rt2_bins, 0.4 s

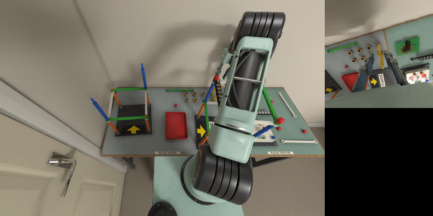R 621 -247 202, 0 0 -100, 0 -100 0, 38. Base. Head 0 57. Camera -11 135 807, 54 0 -84, 0 -100 0

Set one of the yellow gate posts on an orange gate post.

0 129 129 89 128 128 128 185 128 128 128 128 128
